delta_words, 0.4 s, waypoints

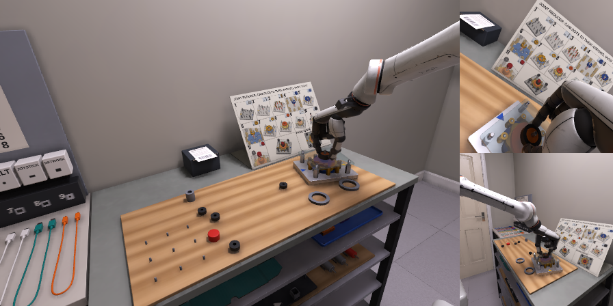R 302 366 755, -1 100 1, -42 -1 91, 21, tips 21 37 176, 22 95 178, 9 64 89, -14 60 79, -31 60 72. Base. Camera 1257, -3 42 91, 100 8 0

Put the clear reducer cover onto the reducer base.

R down 5 away 1 tipaway 0 close 14t501504499i500494499m500500500r500500500l501499500 B500500500
